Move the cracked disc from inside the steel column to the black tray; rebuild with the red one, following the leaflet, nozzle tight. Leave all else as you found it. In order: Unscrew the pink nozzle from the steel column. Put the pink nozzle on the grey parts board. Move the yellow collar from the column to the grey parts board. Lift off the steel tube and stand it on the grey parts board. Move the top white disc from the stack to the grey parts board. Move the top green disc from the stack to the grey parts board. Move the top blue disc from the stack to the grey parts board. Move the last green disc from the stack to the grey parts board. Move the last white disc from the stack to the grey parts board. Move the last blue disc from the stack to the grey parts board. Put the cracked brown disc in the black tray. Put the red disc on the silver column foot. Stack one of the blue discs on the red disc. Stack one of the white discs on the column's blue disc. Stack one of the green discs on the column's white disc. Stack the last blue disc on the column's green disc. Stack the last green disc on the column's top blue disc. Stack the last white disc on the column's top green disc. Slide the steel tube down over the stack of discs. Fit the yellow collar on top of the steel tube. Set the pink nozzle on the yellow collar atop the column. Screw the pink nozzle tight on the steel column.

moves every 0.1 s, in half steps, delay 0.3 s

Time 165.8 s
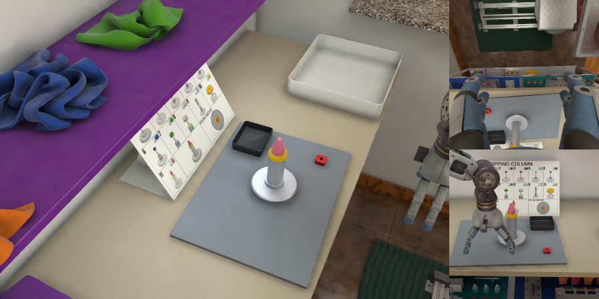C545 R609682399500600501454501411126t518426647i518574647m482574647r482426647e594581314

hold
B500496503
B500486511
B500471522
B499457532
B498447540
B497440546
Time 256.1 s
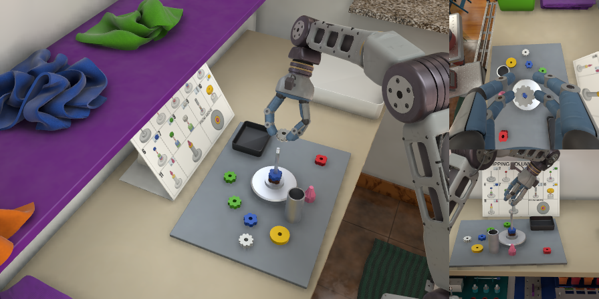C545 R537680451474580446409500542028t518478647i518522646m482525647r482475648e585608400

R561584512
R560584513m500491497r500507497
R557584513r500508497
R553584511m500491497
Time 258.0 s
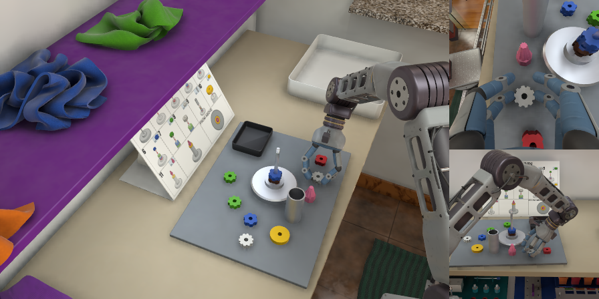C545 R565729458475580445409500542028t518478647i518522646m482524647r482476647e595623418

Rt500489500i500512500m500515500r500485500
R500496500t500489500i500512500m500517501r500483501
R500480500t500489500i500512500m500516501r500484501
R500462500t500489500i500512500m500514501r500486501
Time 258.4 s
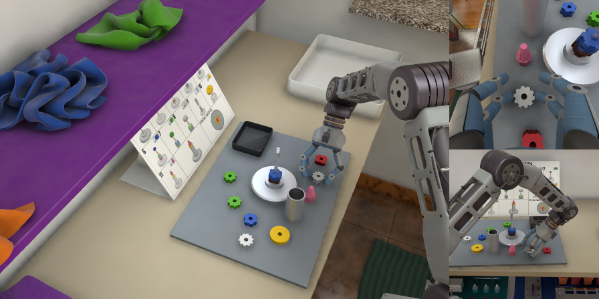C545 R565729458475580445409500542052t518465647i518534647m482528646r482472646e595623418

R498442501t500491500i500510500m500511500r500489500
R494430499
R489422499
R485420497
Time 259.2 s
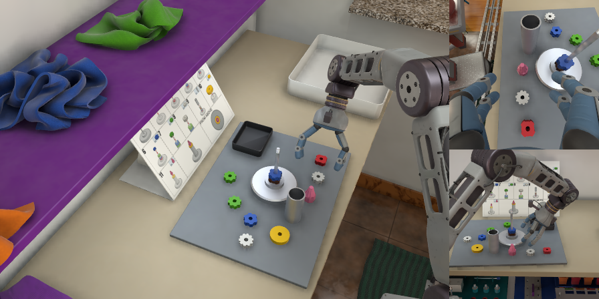C545 R563709457475580446409500542092t518446647i518554647m482554647r482446647e595614410

R428446484
R418456482
R411466480
R415476482
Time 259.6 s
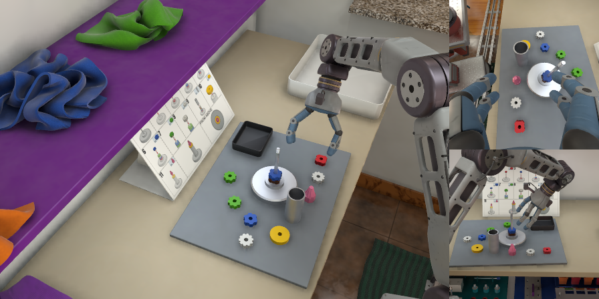C545 R554693455475580445409500542092t518446647i518554647m482554647r482446647e592609404

R440500487
R468518493
R487518497
hold
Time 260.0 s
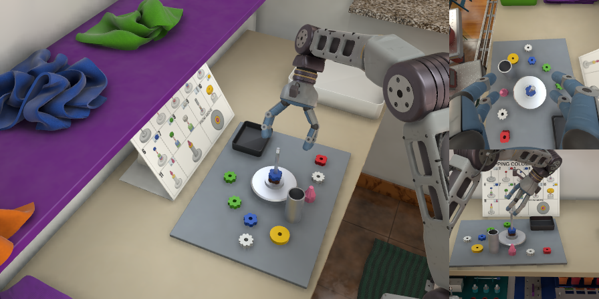C545 R536685451475580445409500542092t518446647i518554647m482554647r482446647e585609401

hold
hold
hold
R500522500t500504500i500497500m500497500r500503500
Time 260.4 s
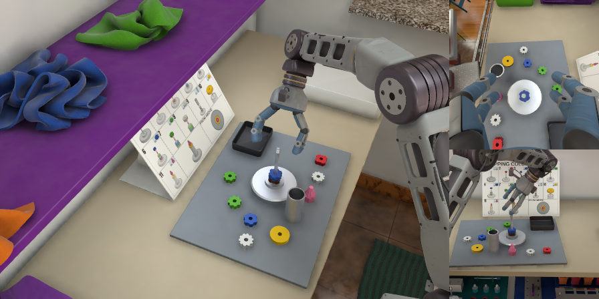C545 R532688450475580445409500542092t518446647i518554647m482554647r482446647e582610402

R500548500t500507500i500493500m500493500r500507500
R500572500t500510500i500490500m500490500r500510500
R502584499t500509500i500489500m500489500r500511500
R500592500t500506500i500489500m500489500r500511500
R500588500t500504500i500489500m500489500r500511500
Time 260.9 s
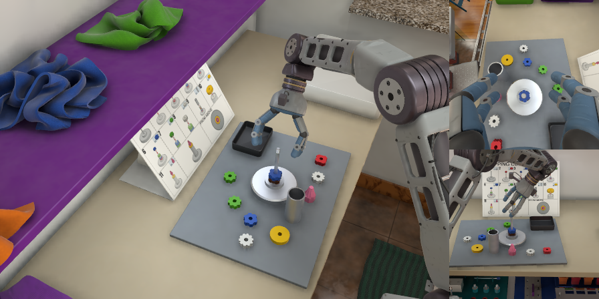C545 R532693450474580445409500542086t518450647i518552647m482551647r482448647e582611403

R500568500t500504500i500489500m500489500r500511500
R502544499t500507500i500488500m500488500r500512500
R500522500t500509500i500488500m500488500r500512500
R500508500t500510500i500495500m500495500r500505500
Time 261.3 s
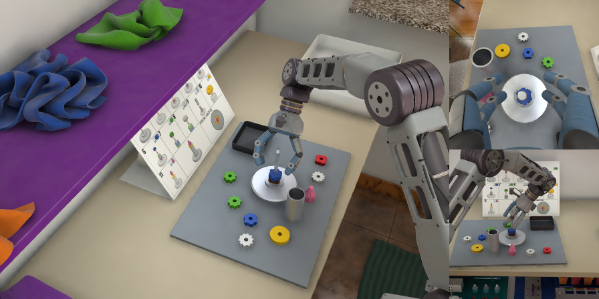C545 R532711450474579445409500542064t518459647i518538647m482538647r482462647e580617408

Rt500510500i500495500m500495500r500505500
Rt500502499i500496499m500496499r500504499
Rt500508497i500483495m500483495r500517495
R500496500t500517493i500471487m500470487r500530487
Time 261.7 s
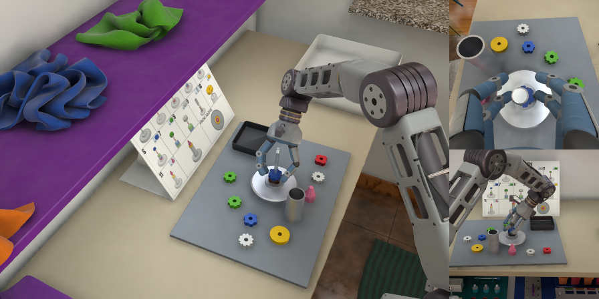C545 R532717450474580445409500542041t518468647i518526647m482526647r482474647e579619410

R500482500t500524490i500466482m500461480r500539480
R500462500t500515494i500479489m500462482r500537482
R498440501t500489506i500523510m500499501r500501501
R498424501i500524511
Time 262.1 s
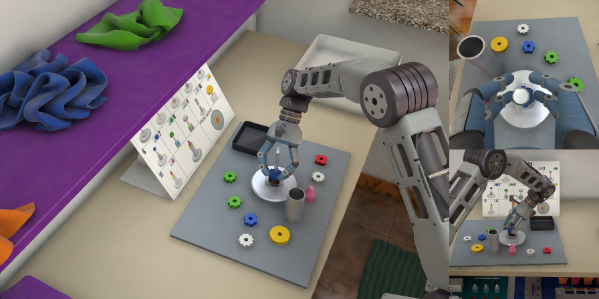C545 R532717450474580445409500542013t518480644i518510642m482524646r482476646e579619410

R500416500t500491505
R500418500m500497500
R498420501i500503500m500496499r500504499
R498422501
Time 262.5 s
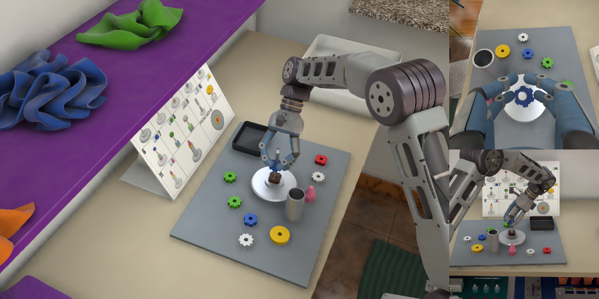C545 R532708450474580445409500542007t518484644i518507642m482524647r482475647e580615406

R501422504m500495499r500505500
R505432509m500495499r500506499
R514474527m500495498
R524520545m500494498r500507498
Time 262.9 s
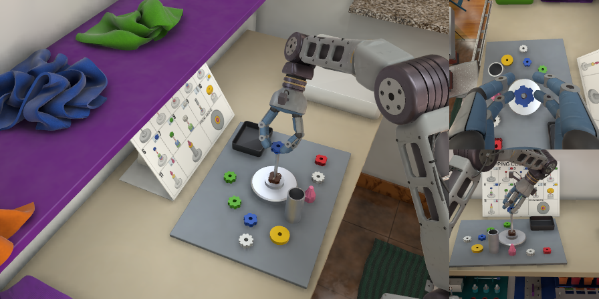C545 R532688450475580446409500542028t518478647i518522647m482525647r482475647e582610402

R528558552
R528576550m500493498r500507498
R525586549r500507498
R527586548r500508498
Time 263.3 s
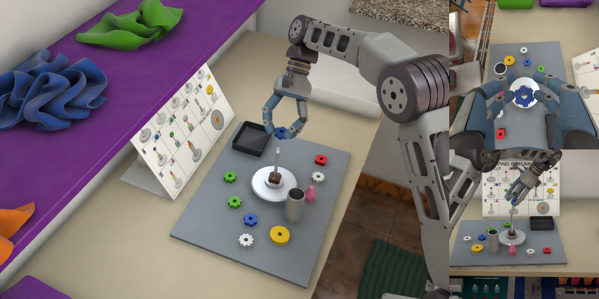C545 R535682456475580445409500542029t518478647i518522646m482525647r482475647e584612404

R525586547m500492498
R525584547
R521584542m500491498r500509498
R519584536r500509497
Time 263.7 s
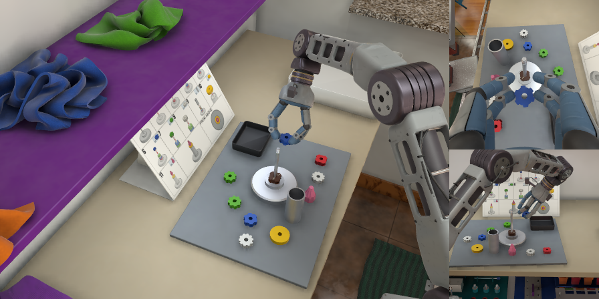C545 R540699466475579445409500542029t518478647i518522646m482525647r482476647e584623415

R515580524
R507572512m500490497r500510497
R503554503
R501536502m500489497
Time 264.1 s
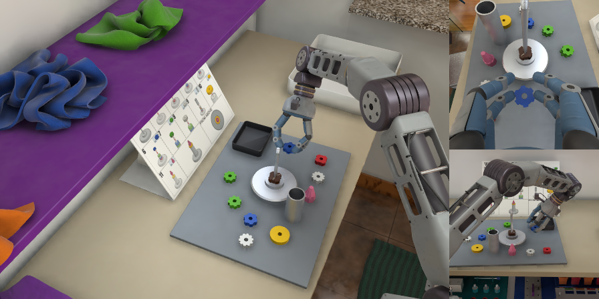C545 R545716475475579445409500542029t518478647i518522646m482525647r482476647e585636424

R500516500m500489497
Rm500488497r500510497
hold
Rr500511497
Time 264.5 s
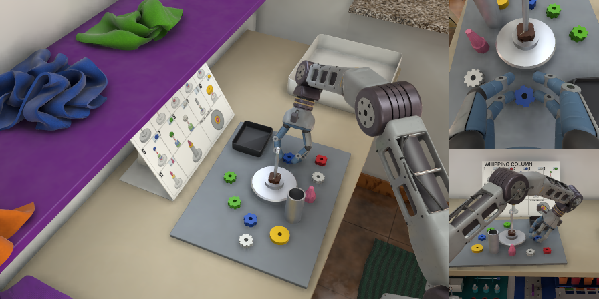C545 R546729477475580445409500542029t518478647i518522646m482525647r482476647e585642428

Rt500498500i500502500m500489497r500509497
Rt500495500i500505500m500493497r500505497
R500498500t500491500i500509500m500498497r500501498
Rt500490500i500511500m500503498r500496499
Rt500489499i500511500m500509499r500491499
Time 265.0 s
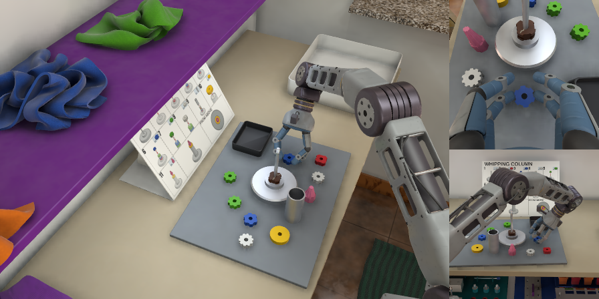C545 R546729477475580445409500542031t518477647i518523646m482524647r482476647e585643428

Rt500489500i500511500m500515500r500486500
R500494500t500489500i500512500m500517501r500484501
R499476498t500489500i500512500m500517501r500484501
R496454493t500489500i500512500m500514501r500486501
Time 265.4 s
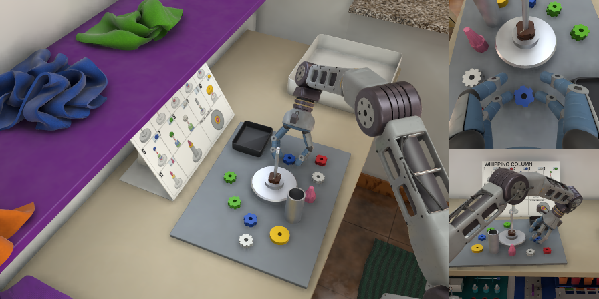C545 R546729477475580445409500542055t518464646i518535646m482529645r482469645e585642428

R487436477t500490500i500510500m500512501r500489500
R478424461t500494500r500493500
R472416450
R472414448m500501500
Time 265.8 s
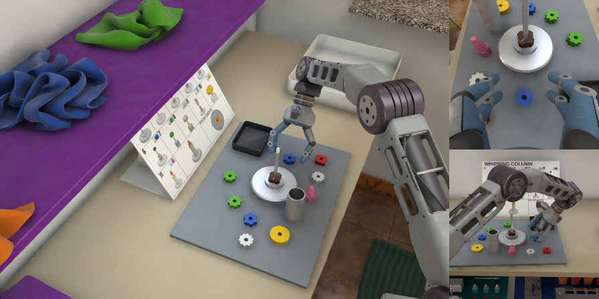C545 R545722476475580445409500542084t518450647i518549647m482549646r482451647e585639426

R470414444i500501500
R470412442
R469414440
R469424443
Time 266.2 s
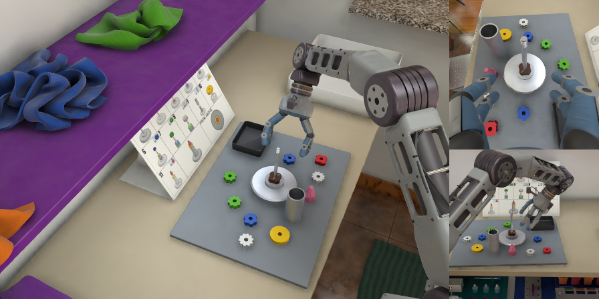C545 R540705465475580446409500542092t518446647i518554647m482554647r482446647e584625417

R476456455
R486486470
R494502487
hold
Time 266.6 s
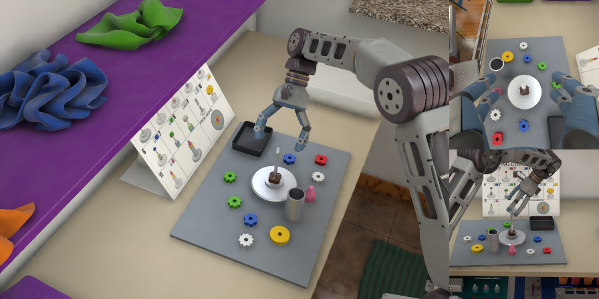C545 R533688453475580446409500542093t518446647i518554647m482554647r482446647e583612405

hold
hold
hold
R500526500t500504500i500497500m500497500r500504500
R499554498t500507500i500493500m500494500r500507500
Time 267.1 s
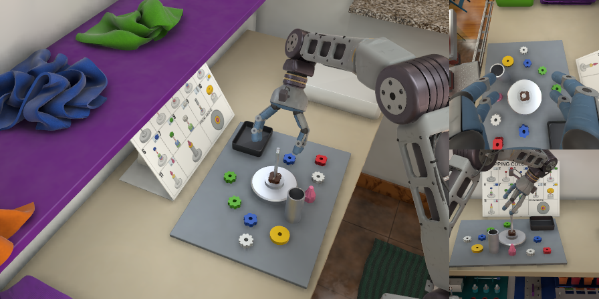C545 R532688450475580445409500542093t518446647i518554647m482554647r482446647e582610402

R499582498t500510500i500490500m500491500r500510500
R500594500t500509500i500489500m500490500r500511500
R500602500t500506500i500489500m500489500r500511500
R500598500t500504500i500489500m500489500r500511500
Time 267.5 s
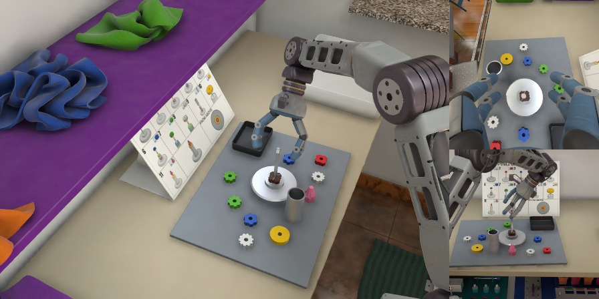C545 R532695450474580445409500542083t518451647i518550647m482551647r482450647e582611403

R500578500t500505500i500489500m500488500r500512500
R500550500t500507500i500488500m500488500r500512500
R500524500t500509500i500488500m500488500r500512500
Rt500510500i500495500m500494500r500505500
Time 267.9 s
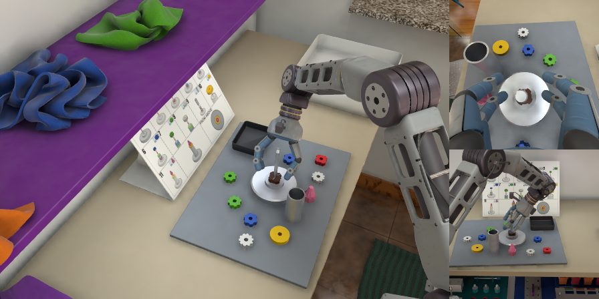C545 R532716450475579445409500542062t518459647i518537647m482538647r482464647e579618409

Rt500510500i500495500m500495500r500505500
Rt500501499i500498499m500498499r500502499
Rt500505498i500488496m500488496r500512496
R500496500t500514495i500476490m500474490r500526490
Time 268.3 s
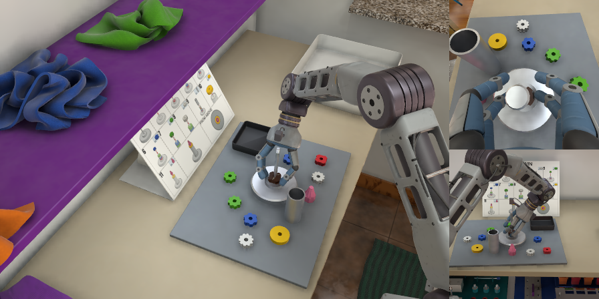C545 R532721450474580445409500542040t518470647i518526647m482526647r482474647e578621411

R500478500t500524491i500466483m500463482r500538482
R500456500t500520492i500473486m500462481r500539481
R500432500t500506498i500491497m500467485r500534485
R500416503t500489506i500524511m500499501r500501501
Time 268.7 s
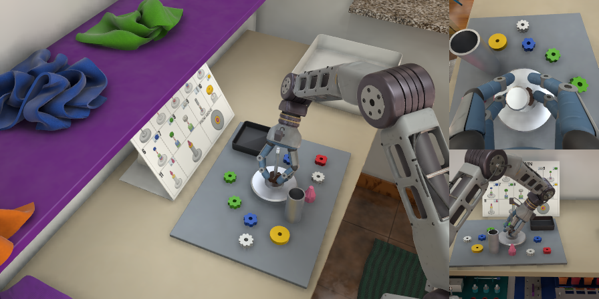C545 R532720450475580445409500542010t518482643i518508640m482524646r482476646e578621411

R500408503
R500408500
R500410500m500497500r500504500
R498412501
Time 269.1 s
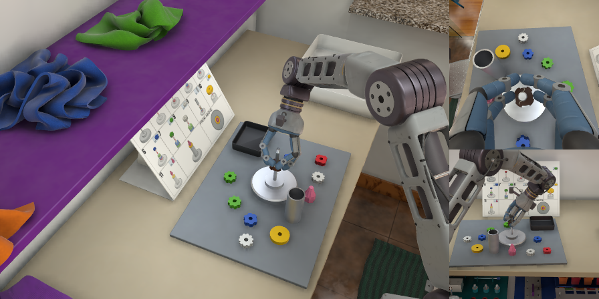C545 R532705450474580445409500542009t518483644i518508642m482524647r482475647e580615407

R498414507498502501500i500501500m500496499r500505499
R497422513498508501500m500495499r500506499
R493454532500520500500r500506498
R487488550500530500500
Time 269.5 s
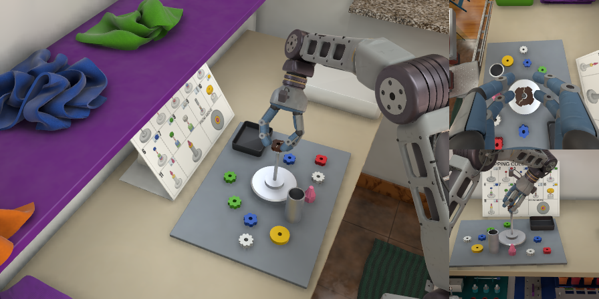C545 R532686450474580446409500542029t518478647i518522647m482525648r482475648e582610402

R484524562497536500500m500494498r500506498
R484542562500540500500m500493498r500506498
R484552562500540500500r500507498
R485550561500540500500m500493498
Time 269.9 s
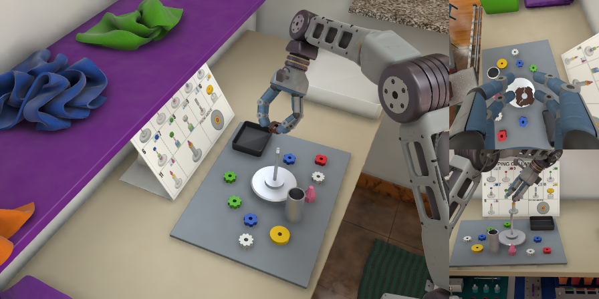C545 R529678458466580450417500556029t518478647i518523647m482525648r482476647e584610402

R482556564500540500500m500492498
R483552561503540500500r500508498
R484552562503538500500m500491497
R485552561500538500500
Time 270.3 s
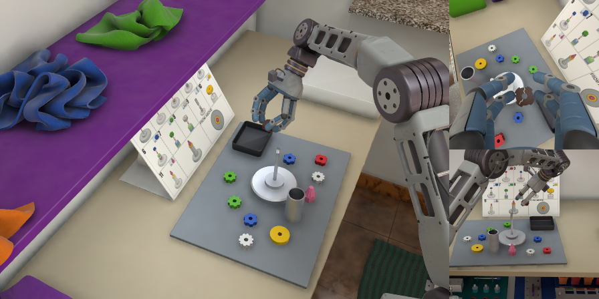C545 R526689472453579461437501578029t518478647i518523647m482525647r482476647e585616409

R484552562500540500500m500491497r500509498
R483552561503540500500
R483556561503540500500m500490497
R482560556502538499500r500510497
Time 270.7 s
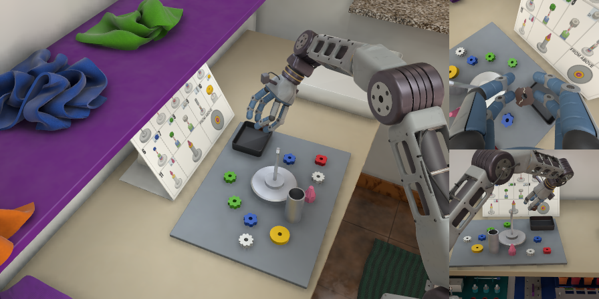C545 R522700486444579475461501592029t518478647i518523647m482524647r482476647e584622415

R486560540502526499500m500490497
R494552521503514500500m500489497r500511497
R499534508
Rr500511497
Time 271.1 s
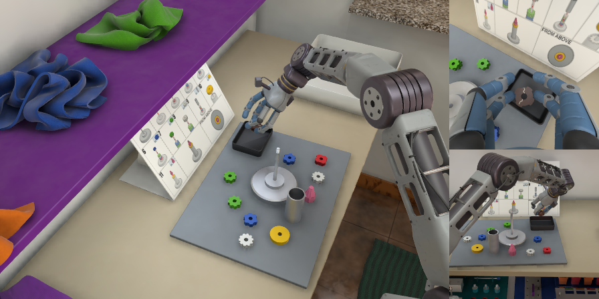C545 R518712498440580492487501599029t518478647i518523647m482524647r482476647e583629419

Rm500488497
Rr500512497
hold
Rm500487497
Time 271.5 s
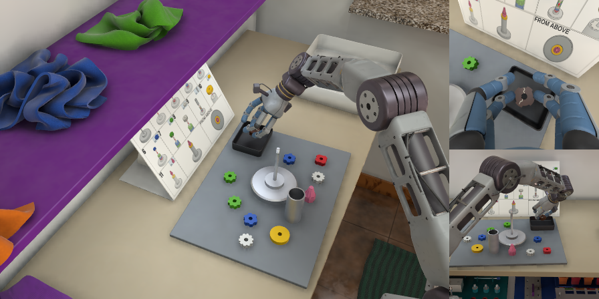C545 R518718500440580495491500600029t518478647i518523647m482524647r482476647e582632421

Rr500513496
hold
R500502500t500498500i500502500m500488497r500511497
R497508500500492500500
R496518501500482500500i500501500m500488496r500511496
R497536503500482500500
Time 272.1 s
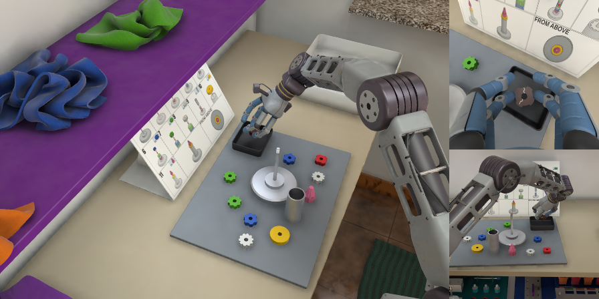C545 R517717500440580495491500600029t518478647i518523647m482524647r482476647e582632421

R498546501500486500500
R498542501
R498530501
R500514500m500489496
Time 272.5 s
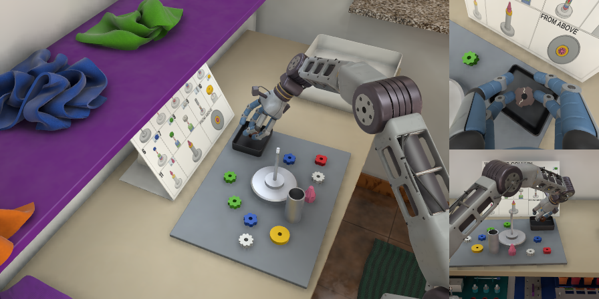C545 R517721500441580489482500598032t518476647i518524647m482524647r482476646e581637424

hold
hold
Rr500511498
Rt500498500i500502500m500491497r500509498
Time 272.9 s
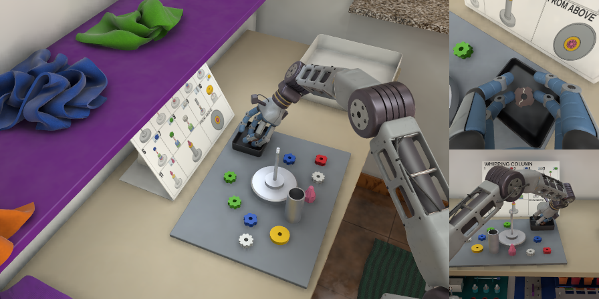C545 R517728500441580487479500598032t518476647i518524647m482524646r482476646e581641426

Rt500495500i500505500m500495498r500505499
Rt500492500i500509500m500500499r500501499
Rt500491500i500509500m500503499r500497499
Rt500494500i500508500m500505499r500495499
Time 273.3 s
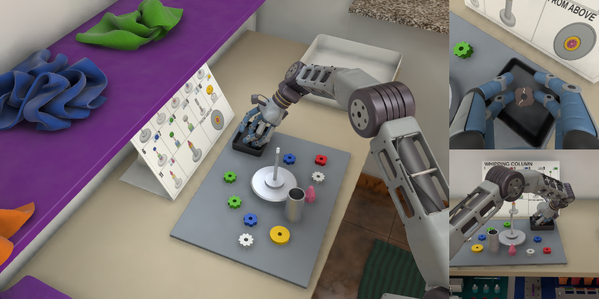C545 R517728500441580488479500598034t518475647i518525647m482524646r482476646e581641426

Ri500507500m500506500r500494500
Ri500507500m500507501r500493500
Rr500492501
Ri500507501r500491501
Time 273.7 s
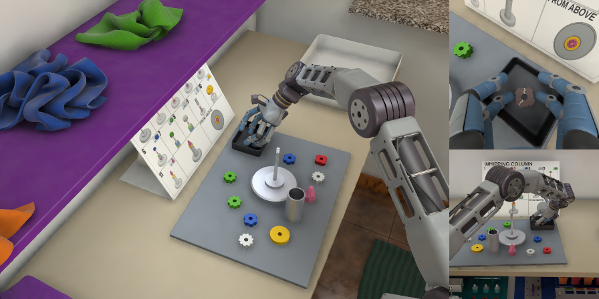C545 R517728500441580488479500598050t518465647i518531646m482528645r482473645e581641426

R500500500i500507501m500502501r500491501
Rr500492501
R500500500500498500500i500507501r500492500
Ri500507501
Ri500507501r500494500
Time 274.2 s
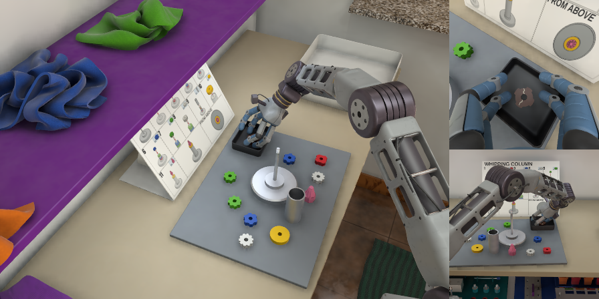C545 R517728500441580488479500598052t518465647i518533646m482534646r482468646e581641426

R500498500
R500482500
R500464500r500497501
R500454500i500500501r500502500
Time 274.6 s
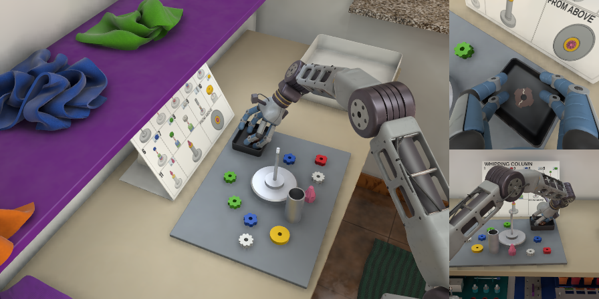C545 R517727500441580487478500598053t518465647i518534646m482535647r482464646e581641426

R499456498i500496500r500504500
R498470501i500495500r500504500
Ri500496499r500503500
R500500500
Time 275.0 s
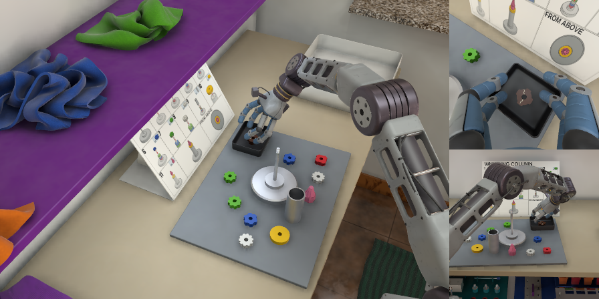C545 R517720500441580487478499598059t518465647i518540647m482535647r482461647e581639425

hold
R503500497t500498500i500502500m500502500r500499500
R516502492500496500500t500495500i500505500m500505500r500495500
R534502485500492500500t500493500i500507500m500507500r500493500
R558502476498488501500t500495500
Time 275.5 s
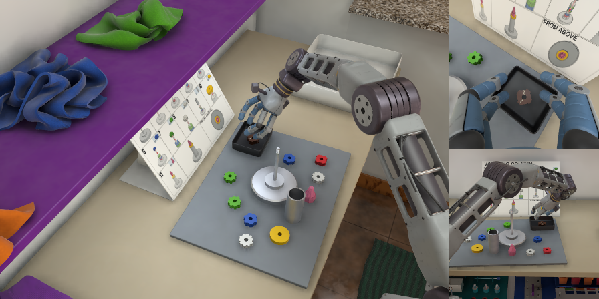C545 R517717500441580487478500598054t518465647i518535646m482535647r482465647e581637424

R573502469498484501500
R582504464500482500500
R580504462500482500500
R582504464499482498500
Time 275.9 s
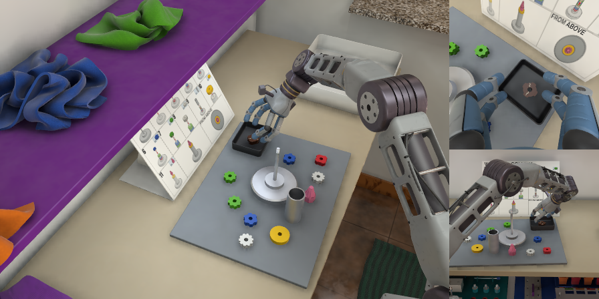C545 R524718497441579484473500596066t518459647i518541647m482541647r482459647e585634423

R583504466499482498500
R580504465499482498500
R580504465500482500500
R580506465500482500500
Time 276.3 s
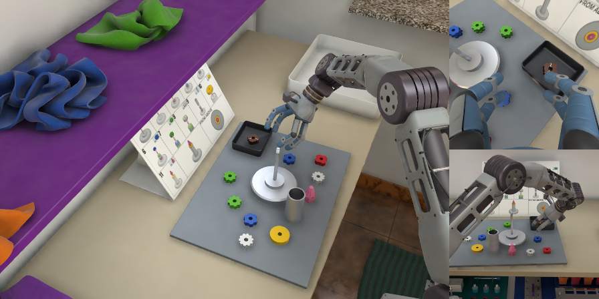C545 R541719489444579477461500592068t518458647i518542646m482542647r482458647e593628421

R580504465499482498500
R564504471499484498500
R545502479499490498500
R522500489500494500500
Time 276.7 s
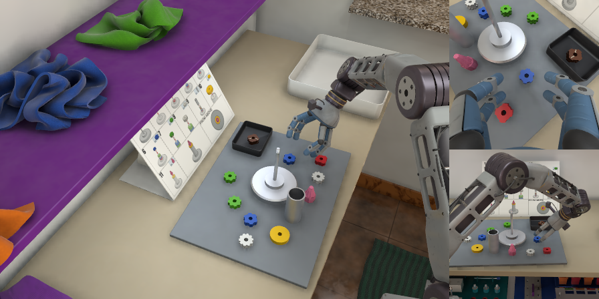C545 R556720483447579471451499587068t518458647i518542646m482542647r482458647e601624419

hold
hold
R500500500
hold
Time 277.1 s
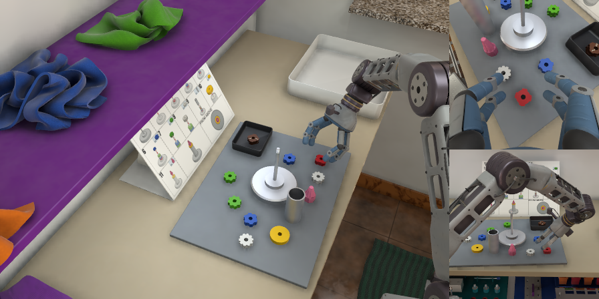C545 R569720477450580466443500582068t518458647i518542646m482542647r482458647e605622418

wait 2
R500522500t500504500i500496500m500497500r500503500
R503544500t500507500i500493500m500493500r500507500
R503546500t500510500i500490500m500490500r500510500
R500530500t500511500i500489500m500489500r500511500
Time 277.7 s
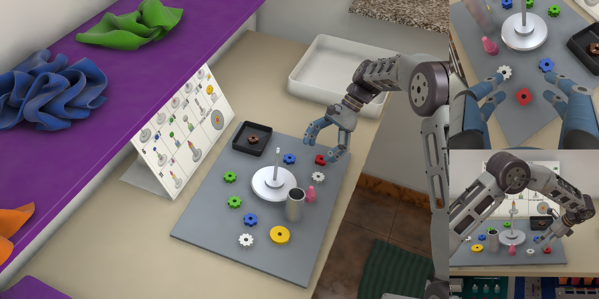C545 R569720477450580465443500582068t518458647i518542646m482542647r482458647e605622418

R498514501t500511500i500488500m500488500r500512500
Rt500502500i500498500m500498500r500502500
Rt500509498i500488497m500487497r500513497
Rt500502500i500499500m500498500r500502500
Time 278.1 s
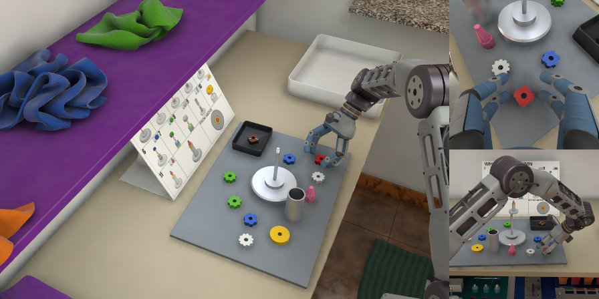C545 R569728477450579465443500582048t518468647i518533647m482533647r482467647e605626421

Rt500503500i500496500m500496500r500504500
R500498500t500507498i500489497m500486496r500514496
R499482498t500518493i500475490m500472489r500528489
R493464495500498500500t500519492i500473488m500468486r500531486
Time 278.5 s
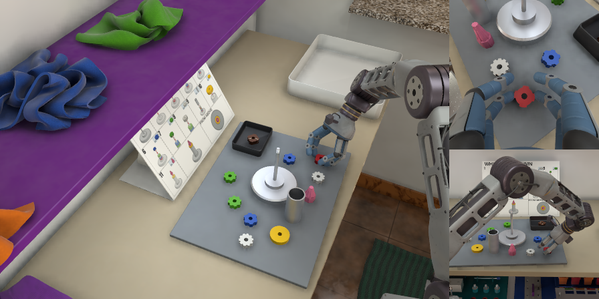C545 R569729477450580465443500582029t518477646i518523645m482525646r482475646e605626421

R480446485500492500500t500492503i500510504m500498500r500501501
R465438477500486500500r500501501
R455432470500482500500
R449432467499480498500t500496501m500496500r500504500
